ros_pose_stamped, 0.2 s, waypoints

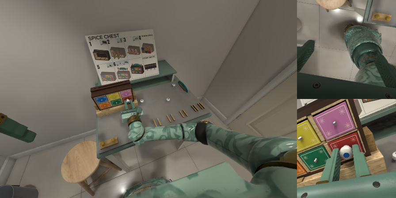R 547 -8 896, 100 8 -1, 8 -98 -16, 23. L 307 275 1125, 0 0 -100, 0 -100 0, 110. Base. Head -16 48. Camera 152 -21 1346, 64 -18 -74, -27 -96 0
right_pose: {position: {x: 0.5473, y: -0.0077, z: 0.8958}, orientation: {x: -0.709, y: 0.026, z: -0.700, w: 0.086}}
right_gripper: {position: 0.0225}
left_pose: {position: {x: 0.3066, y: 0.2747, z: 1.1255}, orientation: {x: 1.000, y: 0.002, z: 0.000, w: 0.001}}
left_gripper: {position: 0.1100}
base: {forward: 0.0000, left: 0.0000, turn_left: 0.000}
head: {pan: -0.274, tilt: 0.840}

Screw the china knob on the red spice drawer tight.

right_pose: {position: {x: 0.5476, y: -0.0077, z: 0.8952}, orientation: {x: -0.683, y: 0.191, z: -0.660, w: 0.249}}
right_gripper: {position: 0.0187}
left_pose: {position: {x: 0.3070, y: 0.2747, z: 1.1253}, orientation: {x: 1.000, y: 0.002, z: 0.000, w: 0.001}}
base: {forward: 0.0000, left: 0.0001, turn_left: 0.000}
head: {pan: -0.271, tilt: 0.840}
